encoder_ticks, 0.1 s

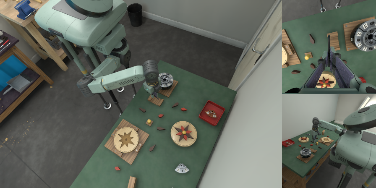R joints 86 107 -63 115 -62 105 -129, 574 -148 136, 0 1 -100, 23 97 1, 3. Torso joints 570. Base. Camera 838 -528 996, -34 35 -87, 84 54 -11
3021,3269,1330,3359,1346,3242,579,3,570,0,0,2048

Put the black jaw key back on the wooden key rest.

3035,3253,1283,3382,1309,3202,430,0,571,0,0,2048
